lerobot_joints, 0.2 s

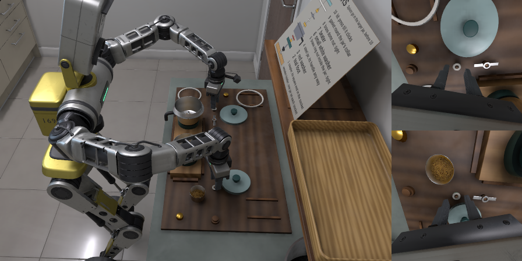R joints 113 35 -124 87 -69 72 24, 503 -207 905, 0 1 -100, -31 95 1, 36. L joints 101 40 -106 87 -81 82 -153, 502 213 904, 0 0 -100, -31 -95 0, 36. Torso joints 356. Base. Camera 453 -953 1880, -2 71 -70, 100 3 1
{"right_j1.pos": 112.7, "right_j2.pos": 35.4, "right_j3.pos": -123.9, "right_j4.pos": 86.8, "right_j5.pos": -69.4, "right_j6.pos": 71.6, "right_j7.pos": 24.2, "right_grip.pos": 32, "left_j1.pos": 101.3, "left_j2.pos": 40.3, "left_j3.pos": -106.1, "left_j4.pos": 87.2, "left_j5.pos": -81.1, "left_j6.pos": 81.8, "left_j7.pos": -152.8, "left_grip.pos": 32, "t1.pos": 355.5, "forward.pos": 0.0, "left.pos": 0.0, "turn_left.pos": 0.0}

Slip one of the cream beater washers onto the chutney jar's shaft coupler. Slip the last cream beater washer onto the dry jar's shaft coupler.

{"right_j1.pos": 111.0, "right_j2.pos": 35.5, "right_j3.pos": -124.4, "right_j4.pos": 87.3, "right_j5.pos": -70.6, "right_j6.pos": 69.7, "right_j7.pos": 24.8, "right_grip.pos": 32, "left_j1.pos": 99.6, "left_j2.pos": 40.3, "left_j3.pos": -106.6, "left_j4.pos": 87.5, "left_j5.pos": -82.4, "left_j6.pos": 80.1, "left_j7.pos": -152.4, "left_grip.pos": 32, "t1.pos": 355.5, "forward.pos": -0.1, "left.pos": 0.0, "turn_left.pos": 0.0}
